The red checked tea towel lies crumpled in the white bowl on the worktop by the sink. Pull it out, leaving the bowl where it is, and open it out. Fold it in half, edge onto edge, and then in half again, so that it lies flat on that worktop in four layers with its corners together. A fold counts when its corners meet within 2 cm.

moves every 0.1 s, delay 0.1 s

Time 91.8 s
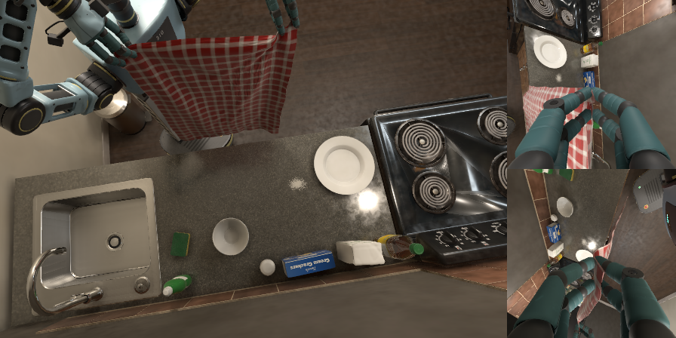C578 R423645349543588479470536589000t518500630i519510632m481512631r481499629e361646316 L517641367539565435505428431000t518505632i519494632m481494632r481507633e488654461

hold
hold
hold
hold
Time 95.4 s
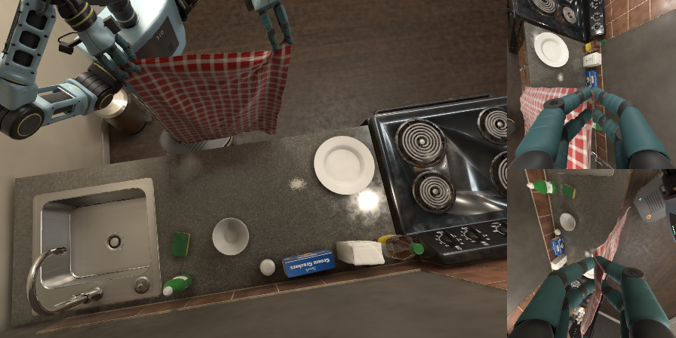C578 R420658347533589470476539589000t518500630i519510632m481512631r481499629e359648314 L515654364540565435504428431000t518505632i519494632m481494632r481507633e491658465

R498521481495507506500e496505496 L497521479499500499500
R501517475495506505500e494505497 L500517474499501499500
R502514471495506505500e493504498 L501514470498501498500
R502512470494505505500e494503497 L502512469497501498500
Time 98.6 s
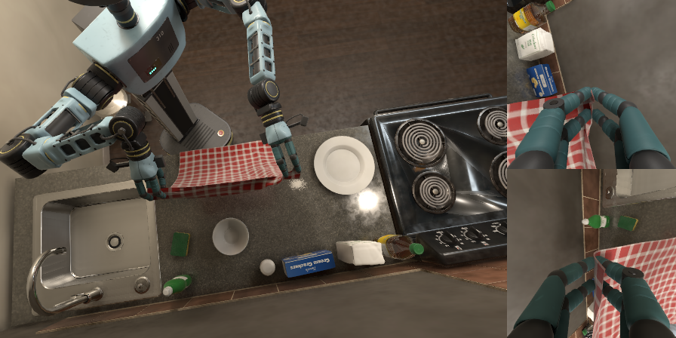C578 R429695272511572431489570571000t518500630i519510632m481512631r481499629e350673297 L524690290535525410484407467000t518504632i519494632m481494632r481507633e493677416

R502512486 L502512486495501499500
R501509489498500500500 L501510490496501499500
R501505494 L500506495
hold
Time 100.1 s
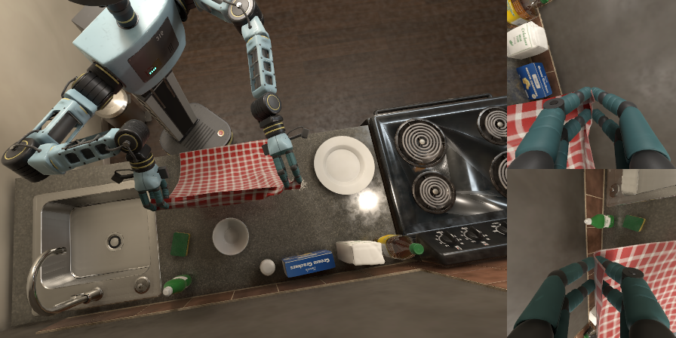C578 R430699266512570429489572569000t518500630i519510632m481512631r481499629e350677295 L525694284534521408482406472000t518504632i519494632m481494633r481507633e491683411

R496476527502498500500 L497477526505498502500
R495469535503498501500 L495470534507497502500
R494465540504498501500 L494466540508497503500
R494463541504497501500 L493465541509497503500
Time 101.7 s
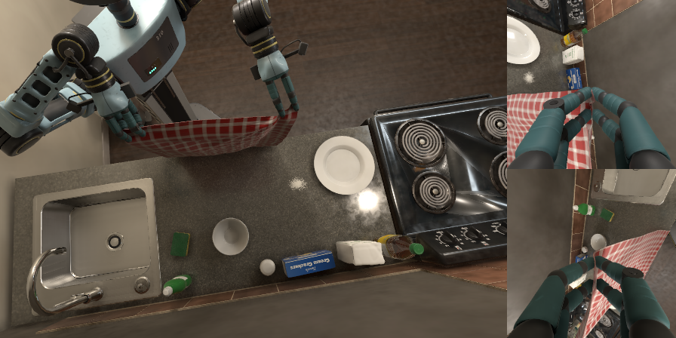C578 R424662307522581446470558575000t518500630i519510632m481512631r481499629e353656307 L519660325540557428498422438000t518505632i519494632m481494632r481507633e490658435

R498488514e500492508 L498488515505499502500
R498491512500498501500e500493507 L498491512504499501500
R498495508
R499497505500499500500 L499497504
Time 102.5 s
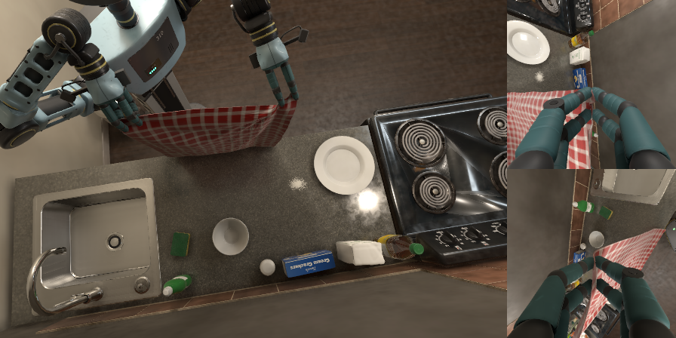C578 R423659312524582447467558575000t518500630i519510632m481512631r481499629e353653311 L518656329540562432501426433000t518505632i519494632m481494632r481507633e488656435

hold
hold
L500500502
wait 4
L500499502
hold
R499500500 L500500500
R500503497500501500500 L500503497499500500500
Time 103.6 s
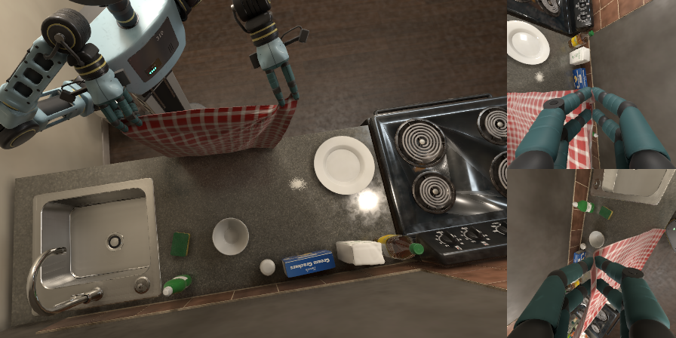C578 R423659312524582447467558575000t518500630i519510632m481512631r481499629e352653311 L518656329540561432501425433000t518505632i519494632m481494632r481507633e488656435

R500507492499502500500 L500507492498501499500
R501512486498504500500 L500512487496501498500
R501515481498506500500 L501515482494502498500e503505496
R501517478498507500500 L501517480493502498500
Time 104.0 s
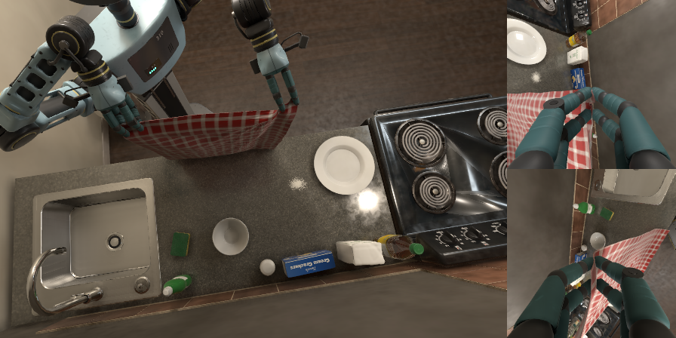C578 R424661308522581446469559575000t518500630i519510632m481512631r481499629e352654309 L519659326540559430500424435000t518505632i519494632m481494632r481507633e489657434

R501518477497507499500 L501517478493502498500
R501520476496507499500 L501519477492502497500
R502523475496506499500 L501522475491503497500
R502526472496506499500 L502525472490503497500
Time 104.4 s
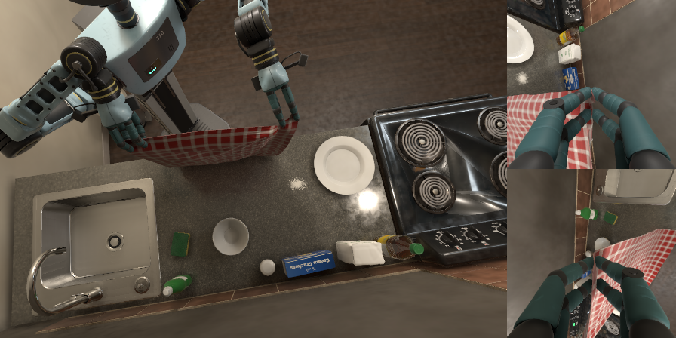C578 R424668300518579441476561575000t518500630i519510632m481512631r481499629e352658306 L520665318540552424496419442000t518505632i519494632m481494632r481507633e490659433

R503528470496506499500e496515490 L503527471489503497500
R503529468495506499500e497518488 L503529469489503496500
R503529469495506499500e500520486 L502529469489504496500
R503528471495505499500 L502528470489504497500
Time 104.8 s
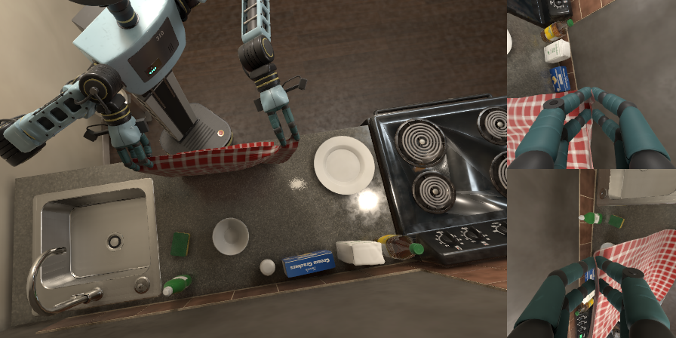C578 R426677289515576437482565574000t518500630i519511633m481512631r481499629e350663302 L521674307539541418491413452000t518504632i519494632m481494632r481507633e492664429

R503527473496504499500 L503526473490503498500
R503525475496503499500 L503525475492502498500
R502524476497502499500 L503524477493502498500
R502523477497502499500 L502523478493502498500
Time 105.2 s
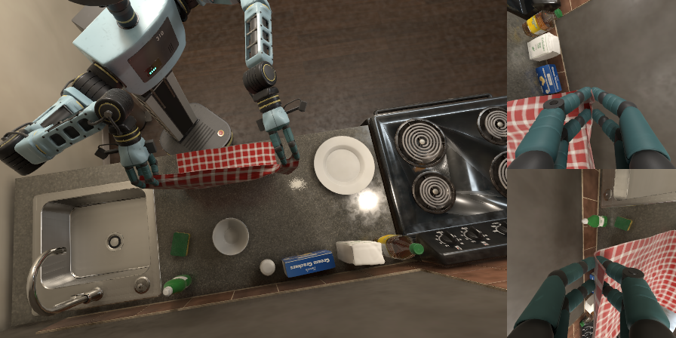C578 R427686279513573433486568572000t518500630i519511633m481512631r481499629e350670298 L522683297537532413487409461000t518504632i519494632m481494632r481507633e493670422

R502522478 L502523478493503499500
R503522478497501500500 L503522478493502499500
R503521479498501500500 L503521479494502499500
R502517482498501500500 L502517483495502499500
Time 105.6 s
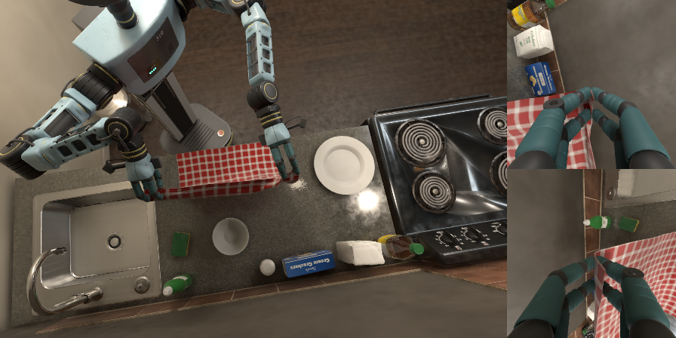C578 R428694271512571431487570570000t518500630i519511633m481512631r481499629e349675296 L523691289535525410485406469000t518504632i519494632m481494632r481507633e492677416

R501512488 L502512488
R500506495 L501506495
R499502500
R499500502
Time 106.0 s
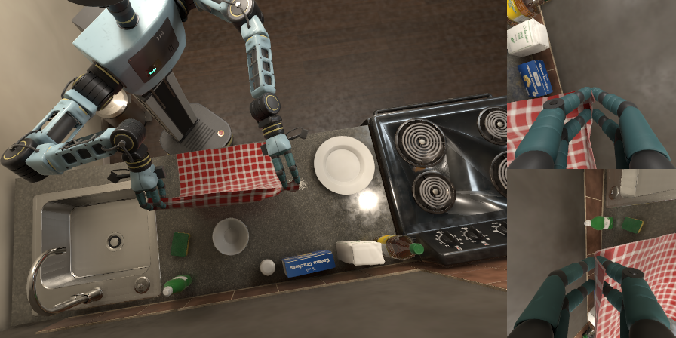C578 R429698266511570430488571569000t518500630i519511633m481512631r481499629e349678295 L524695284533522408484405472000t518504632i519494632m481494632r481507633e490682410

R499499502499500500500 L499499503499500500500
R500499502
hold
hold
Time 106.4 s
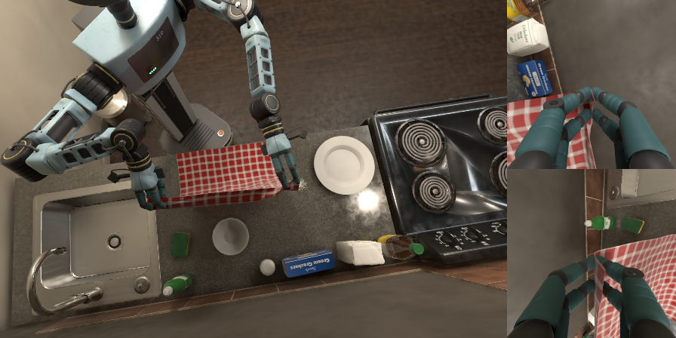C578 R428698266511570429488571569000t518500630i519511633m481512631r481499629e348678295 L524695284533521408484405472000t518504632i519494632m481494633r481507633e490683410

hold
hold
hold
hold
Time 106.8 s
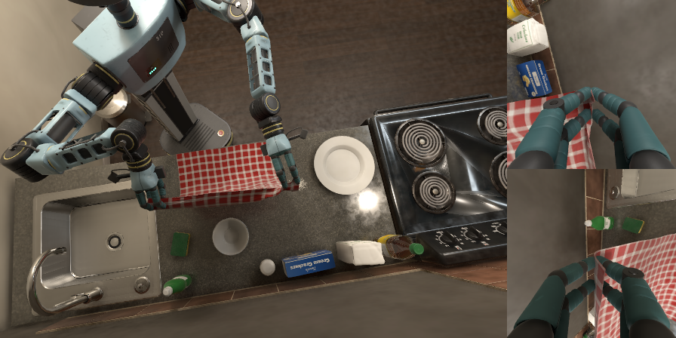C578 R429698266511570429488572569000t518500630i519511633m481512631r481499629e349678295 L524695284533521408484405472000t518504632i519494632m481494633r481507633e490683410

hold
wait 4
R499506502500501499500 L499506503
R499515502 L499515503500500501500
R499527502 L499527503
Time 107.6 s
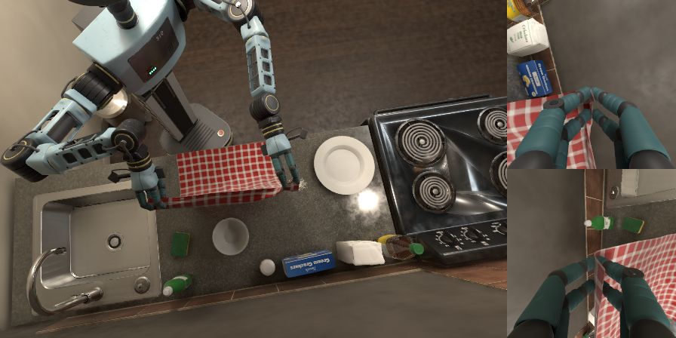C578 R428699266511570429489572569000t518500630i519511633m481512631r481499629e348678295 L524696284533521408484405472000t518504632i519494632m481494633r481507633e491683410

R500535502 L499536503501500502500
R500541502 L499542503501500503500
R500543503 L499544503502500503500
R499544503 L499544503502500503500e501523496
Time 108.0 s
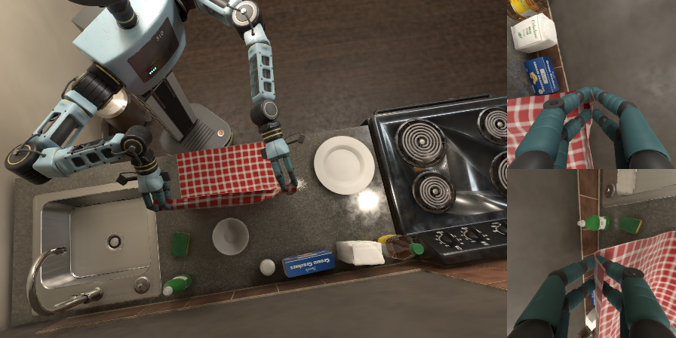C578 R429711266511570429489572569000t518500630i519511633m481512631r481499629e348682294 L524708284533523408486405471000t518504632i519494632m481494632r481507633e493689411

R499543504 L498544504502500503500
R498543505e500518496 L498543506502500503500
R498541508501500500500e501514497 L498542509503501504500
R498540511503500500500e501514497 L498541512505501505500
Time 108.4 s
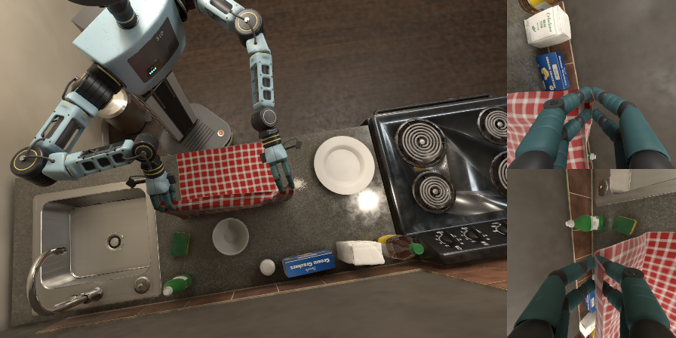C578 R428726267511570429489572569000t518500630i519511633m481512631r481499629e347688293 L523723285532527409489406469000t518504632i519494632m481494632r481507633e494698410

R498538515505500500500e501513497 L498539516507501506500
R497536519506500501500e502511497 L497537520507501506500
R496534522507500501500e505507498 L496534524507501506500
R495531526508500501500 L496533529507501506500
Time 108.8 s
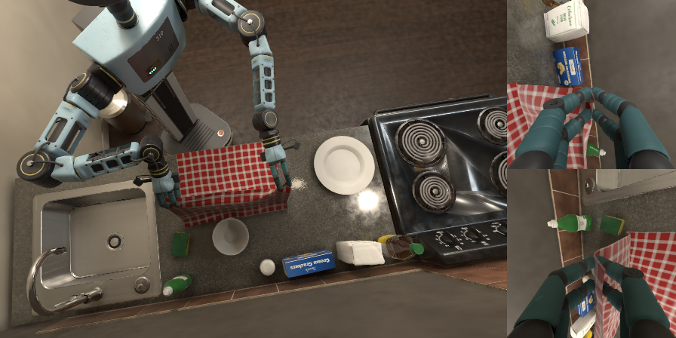C578 R428739271511573433489568573000t518500630i519511633m481512631r481499629e347692292 L523736289529535411495408462000t519505632i519494632m481494632r481507633e495701413

R495529529509500501500 L495531532508502506500
R495528532509500501500 L495530534508502505500
R495528532509500502500 L494529534508501505500
R495529532510500502500 L495530534507501505500
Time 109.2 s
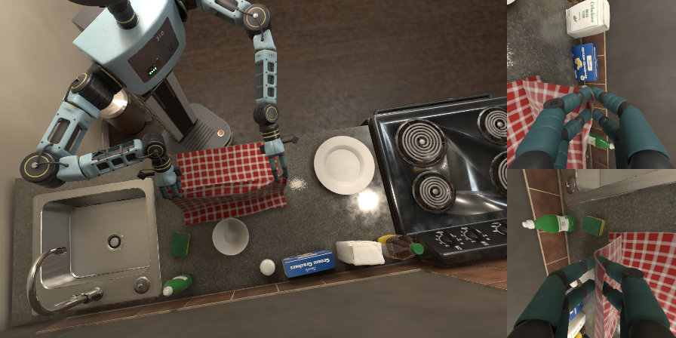C578 R426750281510579440488561579000t518500630i519510633m481512631r481499629e348694292 L521747299525544414500411455000t518505632i519494632m481494632r481507633e500702420

R495529532510500502500 L494531533507501505500e508497517
R495529532511500501500e507506497 L495532533508502505500e508497517
R495529532511500501500 L494532533508502504500e506497515
R494530532511500502500 L494532534508502505500
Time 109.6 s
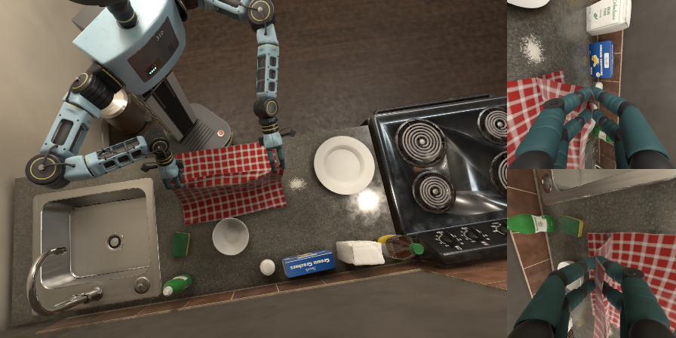C578 R425760291508586449487551585000t518500630i519511633m481512631r481499629e351695291 L520757310522552417504415448000t518505632i519494632m481494632r481507633e503703427

R494530532511500502500 L494532533508502504500
R495530531510500502500 L495532532507501504500
R495529529509500501500 L495532530507501504500
R496529527507500501500e512513496 L495531528507501504500
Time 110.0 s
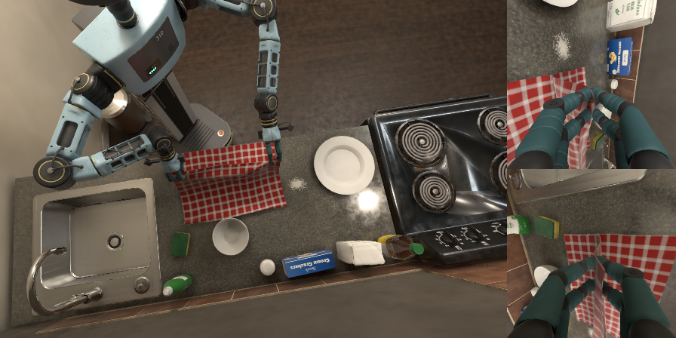C578 R423770301506591460486541590000t518500630i519511633m481512631r481499629e354697290 L518768320518560422507420441000t518505632i519494632m481494632r481507633e505703433

R496528526505500500500 L496530526507501503500
R496528525504500500500 L496530525506501503500
R496528525503500500500 L496530525506501503500e501504505
R496528525503500500500 L496530525506501503500e501504505
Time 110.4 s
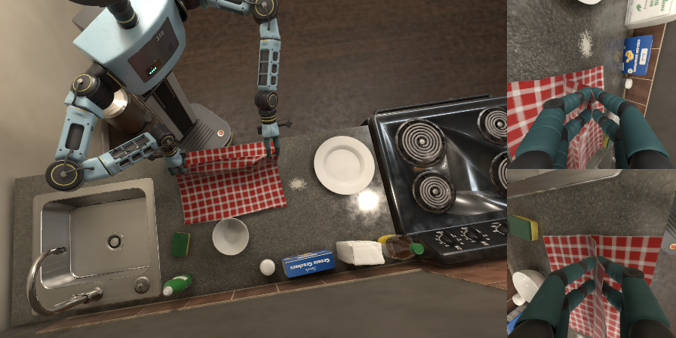C578 R421780310505594465486535593000t518500630i519511633m481512631r481500629e359701289 L517779328514566426509425435000t518505632i519494632m481494632r481507633e506705436

R496527525503500500500 L495529525506501502500e500502503
R496523521503500500500 L496525521505500502500
R497518517503500500500 L496519517504500501500
R497511511 L498512511503500501500
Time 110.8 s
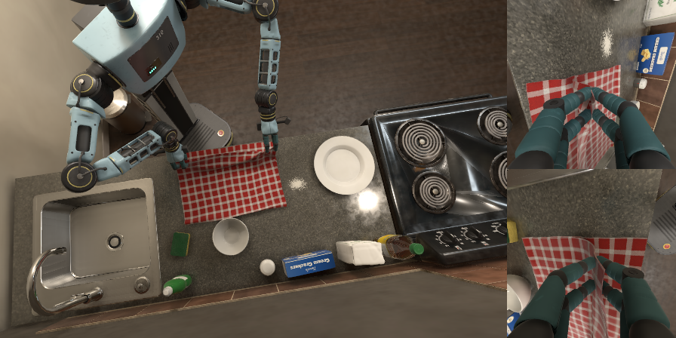C578 R420789317505595468486532594000t518500630i519511633m481512631r481500629e366704288 L515788336512570430511429430000t518505632i519494632m481494632r481507633e506707439

L498506506
R499501502
hold
hold
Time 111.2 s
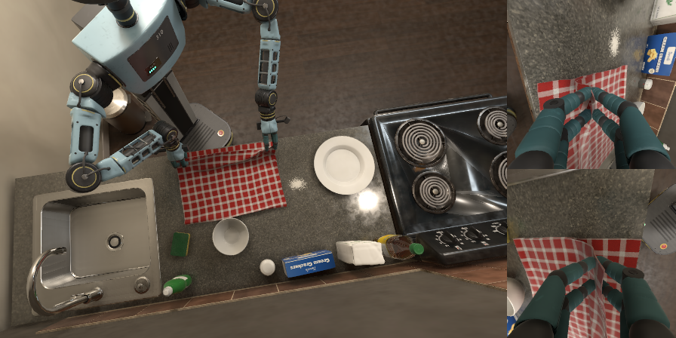C578 R420791319505595469486531594000t518500630i519511633m481512631r481500629e368705288 L515791338511572431511430429000t518505632i519494632m481494632r481507633e506708439

hold
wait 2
R499500500 L498499500
hold
hold
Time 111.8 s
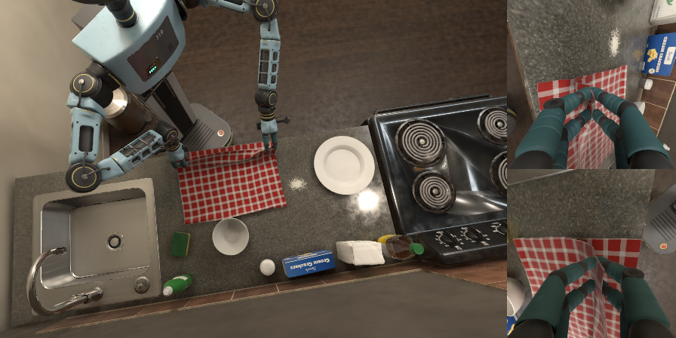C578 R420791319505595469486531594000t518500630i519511633m481512631r481500629e368705288 L515791338511572431511430429000t518505632i519494632m481494632r481507633e506707439

hold
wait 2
R500492496498500500500 L500492496498500499500
R501483491497500500500 L501482489496499498500
R502471483495500500500 L502469480494499497500
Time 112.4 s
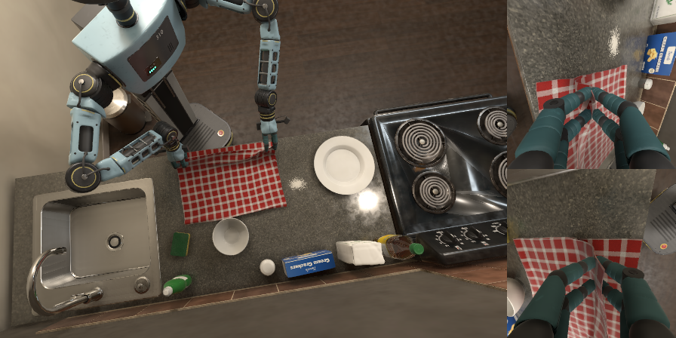C578 R420791318505595469486531594000t518500630i519511633m481512631r481500629e367705288 L515790337511572431511430429000t518505632i519494632m481494632r481507633e506708439

R503463477493500499500 L503459473492498497500
R504457473491500499500 L504452469491498496500e499493492
R504455471491500499500 L504451468490498496500e498491489
R504454471490500499500 L504450467490498495500
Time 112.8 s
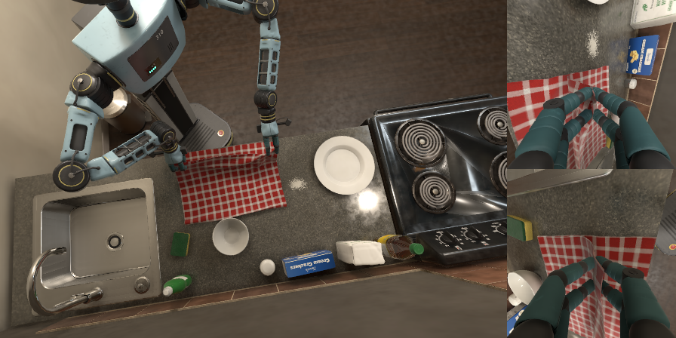C578 R421780311506593463486538592000t518500630i519511633m481512631r481500629e362701288 L516778329515566426510425435000t518505632i519494632m481494632r481507633e506706438

R504455471490500499500 L505450467489498495500
R504457471490500499500 L505452467489498495500
R504459470491500499500 L505455467489499495500
R505461469491500499500 L505459466490499495500
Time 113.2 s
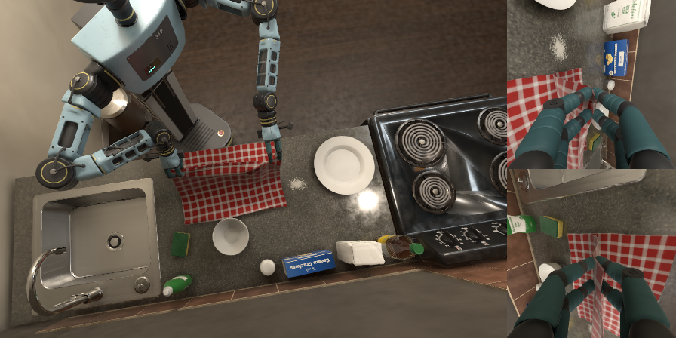C578 R423765301507588453486547587000t518500630i519511633m481512631r481500629e355697289 L518762317520556420507417444000t518505632i519494632m481494632r481507633e505704434

R504464469490500499500 L504462466490499495500e492499477
R504466469490500499500 L504463465490499494500e490500476
R504466469490500499500 L504463466490499494500e490502475
R505466469490500498500e493496503 L504464466490498494500e487503474
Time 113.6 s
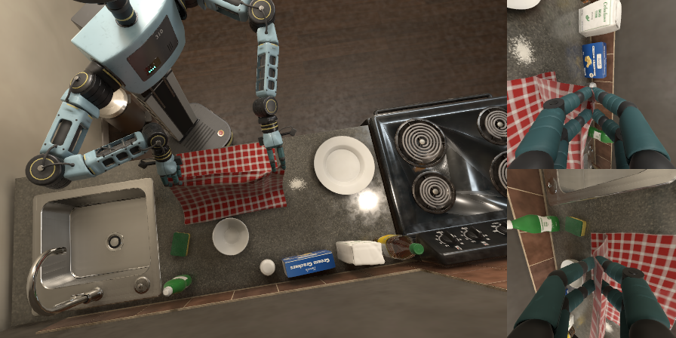C578 R424753290508583445487556582000t518500630i519511633m481512631r481500628e350695291 L520749305524546414502411454000t518504632i519494632m481494632r481507633e503703427

R504466470490500498500 L505464467489498495500
R505464472491500498500 L505463468490499495500
R504463474492500499500 L504463471490499495500
R504460477493500499500 L503461474491500495500
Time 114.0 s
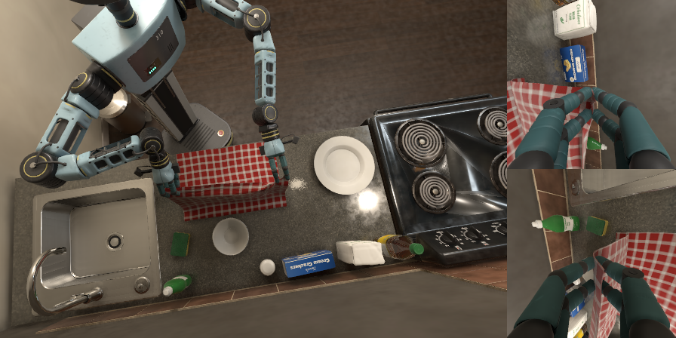C578 R426741279510577437488564576000t518500630i519511633m481512631r481500628e348694292 L522737293528534410497407464000t518504632i519494632m481494632r481507633e499703418

R503458479494500499500 L503460477492500495500
R502457481495500499500 L503459478492500495500
R502458483496500500500 L503460479492500496500
R502463486496500500500 L502465483493500497500
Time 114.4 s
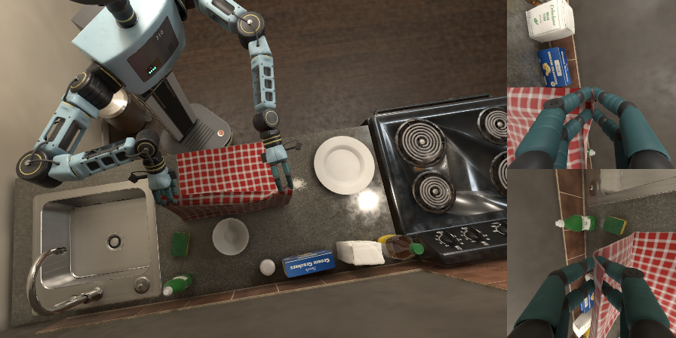C578 R428728271511572432488569571000t518500630i519511633m481513631r481500628e347692292 L523724284529525408492404472000t518504632i519494632m481494633r481507633e494701411

R502471489 L502474487494500497500
R501487494 L501489493
R500502498 L501505497498499499500
R500517501 L500520501499499501500
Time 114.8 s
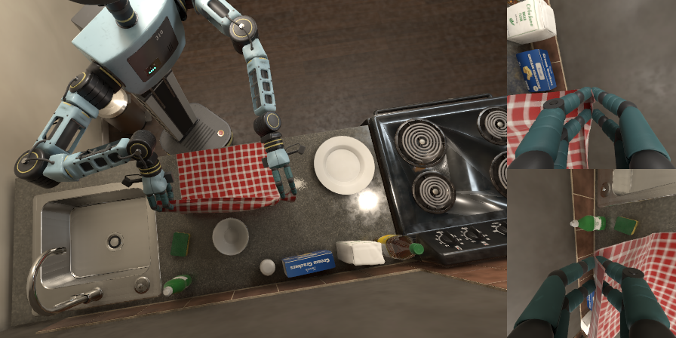C578 R428718266511570430488571569000t518500630i519511633m481513631r481500628e348690292 L524714278530518406488403478000t518504632i519494632m481494633r481507632e489699405

R500527503 L500530502
R499534505 L499536505500500502500
R498536508501500500500 L499539507501501502500
R498536511503500500500 L498539511502502503500e500526506
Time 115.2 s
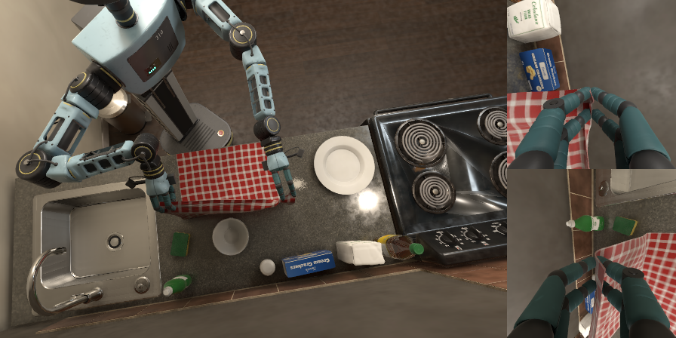C578 R428725266511570429489571569000t518500630i519511633m481513631r481500628e347692292 L524723278530518406490403479000t518504632i519494632m481494633r481507632e487706404

R497536514505500501500 L498538514504502504500
R497535518506500501500 L497536519505502505500
R497534522507500501500 L496534523507501505500
R496532526508500501500e504501499 L496532528509501505500
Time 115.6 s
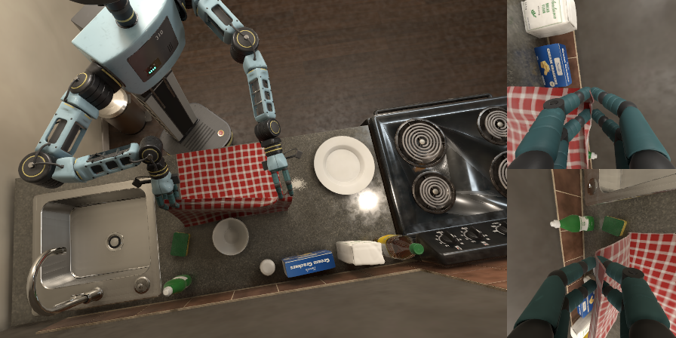C578 R428738270510573432488568572000t518500630i519511633m481512631r481500628e347695292 L524736281527522406493403475000t518504632i519494632m481494633r481507632e489713406

R496530530509500501500 L494530532511501505500
R495528532509500501500 L494529535512501506500e520491526
R495527532509500501500 L494527536512501506500e519487522
R495523527508500501500 L495524531510501505500
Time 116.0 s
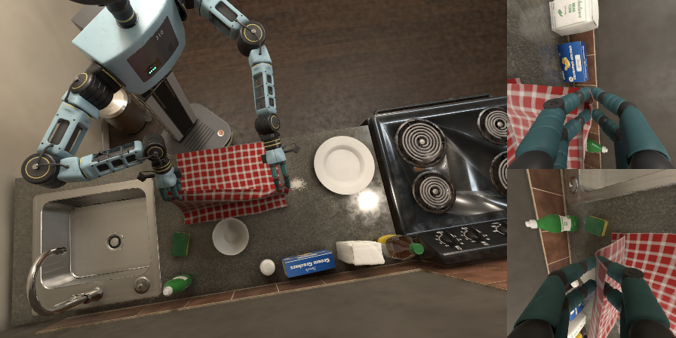C578 R427749279510579439487561578000t518500630i519511633m481512631r481500628e348695291 L523746290525534409499406465000t519505632i519494632m481494632r481507633e495715415

R496518521506500501500 L496518525508501504500
R497510513504500501500 L497511516
hold
L498501504
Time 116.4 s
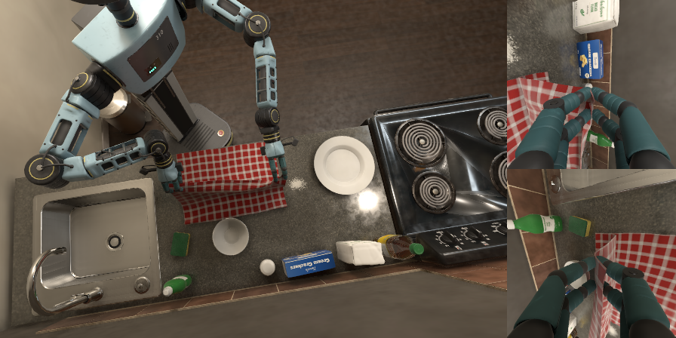C578 R425756286509583445487555582000t518500630i519511633m481512631r481500628e350696291 L521754298522543413503410456000t518505632i519494632m481494632r481507633e499712421

L499500502501500500500
hold
hold
hold
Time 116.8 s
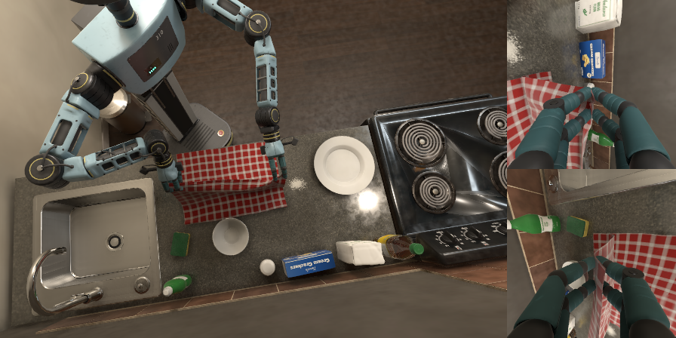C578 R425756287508584446487555583000t518500630i519511633m481512631r481500628e350696291 L521754299522545413503411455000t518505632i519494632m481494632r481507633e499711421

hold
hold
hold
hold
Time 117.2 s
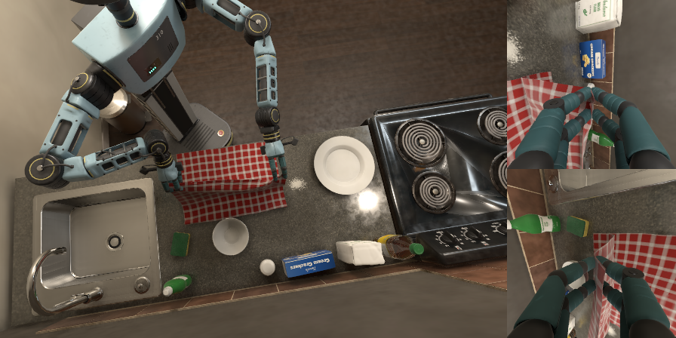C578 R425756287508584446487555583000t518500630i519511633m481512631r481500628e350696291 L521754299522545413503411455000t518505632i519494632m481494632r481507633e499711421

hold
hold
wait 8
R500494498499500500500 L499493497499500500500
R501488494497500500500 L500486492497499499500
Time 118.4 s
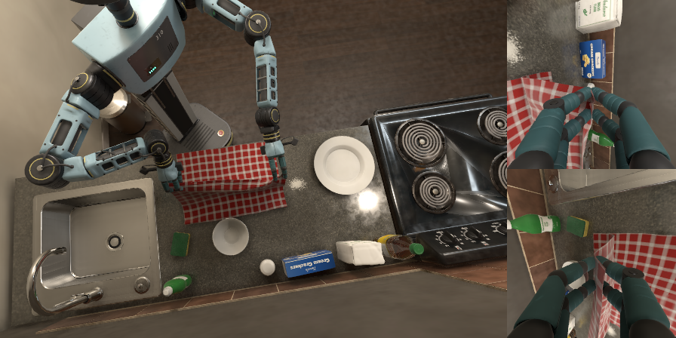C578 R425756287508584446487555583000t518500630i519511633m481512631r481500628e350696291 L521754299522545413503411455000t518505632i519494632m481494632r481507633e499711421

R502478488494500499500 L500476483494498498500
R502471483492500499500 L501469478492497496500
R502467480491500498500 L501464474490497496500
R502465479491500498500 L502462473490497495500
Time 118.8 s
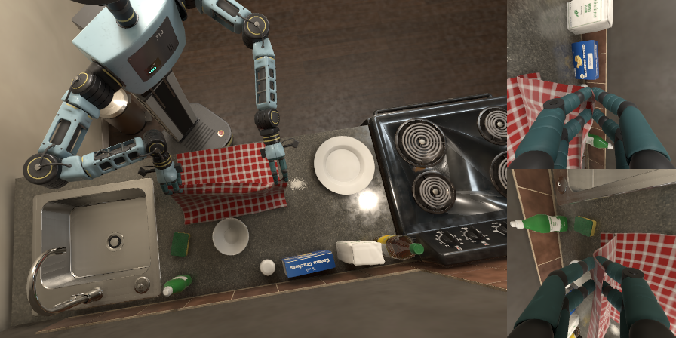C578 R426750283509581442487559580000t518500630i519511633m481512631r481500628e349695291 L522748294524540412502409459000t518505632i519494632m481494632r481507633e497711417

R502465480492500498500 L502462474490497496500
R502466481493500499500 L501464476490497496500
R501467483494500499500 L501467479491498497500
R501468484494500499500 L501469482491498497500
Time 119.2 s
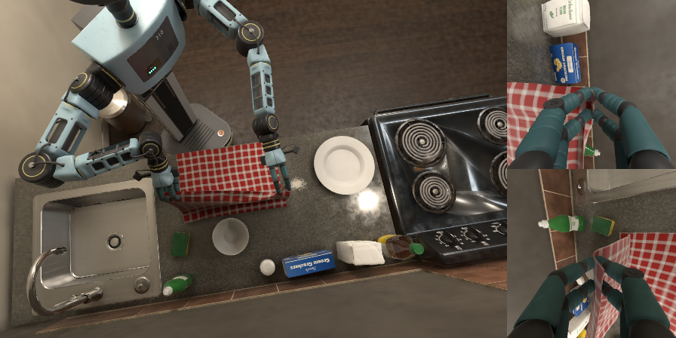C578 R427739275511575435488566574000t518500630i519511633m481512631r481500628e347694292 L522735284528529409499405469000t518504632i519494632m481494633r481507633e492711410

R501468485495501499500 L501470483491499497500
R501469486495501500500 L500471484492499498500
R501473488496500500500 L500476486493499498500
R500479491 L500482489495499498500
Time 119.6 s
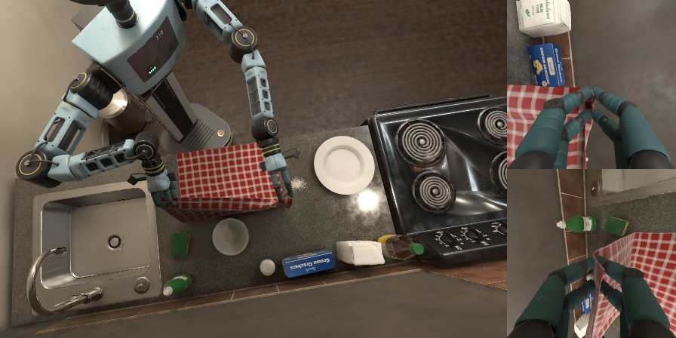C578 R427728269511572431489570571000t518500630i519511633m481513631r481500628e346693292 L523726277530519407496402478000t518504632i519494632m481494633r481507632e487709403

R500490496 L500494495496499499500
R500500499 L500506499498499500500
R500511502 L499519503500499501500
R500519503 L500527505502499502500
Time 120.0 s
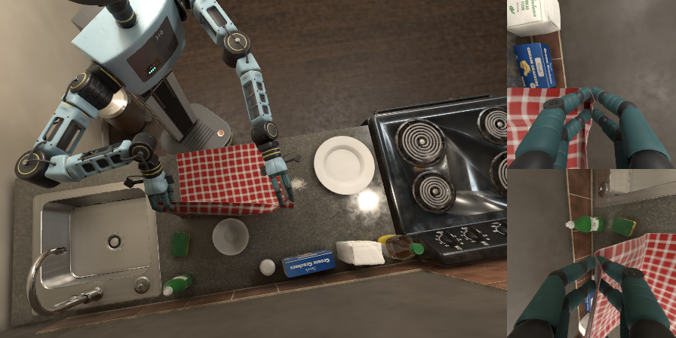C578 R427724267511570430489571569000t518500630i519511633m481512631r481500628e346692292 L523722274531515406495402483000t518504632i519494633m481494633r481507632e481708399

R499524505501500500500 L499532506
R499526507502500500500e500502500 L498534508503500503500
R498527510503500500500 L497534510503499503500
R498528513504500500500 L498533513504499503500
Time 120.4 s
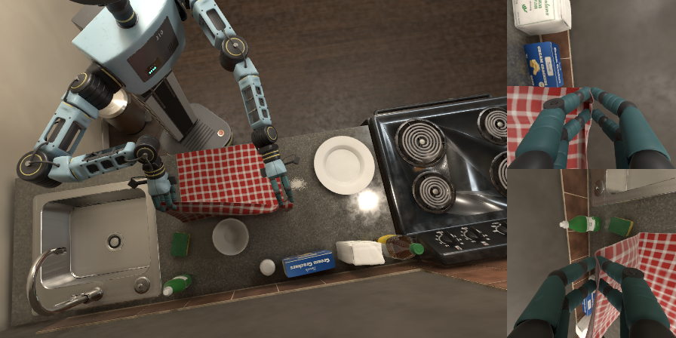C578 R427731267511571430489571570000t518500630i519511633m481512631r481500628e346694292 L523732274532518407497402481000t519504632i519494632m481494633r481507632e479712397

R498529518505500501500 L497532519505500503500
R498529522507500501500 L497530525507502503500e525510524
R497529527508500501500 L496528532510503504500e533503532
R496529532509500501500 L496528538512504504500e535494534
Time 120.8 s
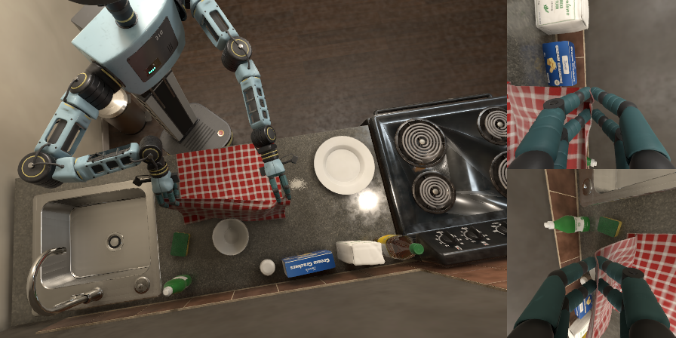C578 R427741272511574434488567573000t518500630i519511633m481512631r481500628e347695292 L523744279531524408501403475000t519504632i519494632m481494633r481507633e483718402

R495529534510500502500 L495529542514505505500e534486533
R495529534510500502500 L494529543514505505500e529483532
R495525529509500502500 L495525538513505505500e522483526
R497519523507500501500 L495520531511504504500e516484518
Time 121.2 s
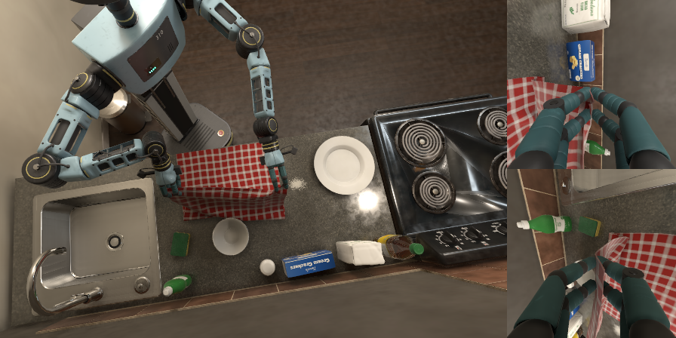C578 R425751282509581442487559580000t518500630i519511633m481512631r481500628e348696291 L522753291525538411504408462000t519505632i519494632m481494632r481507633e494716414

R498511515 L497512520
hold
hold
R499500502501500500500
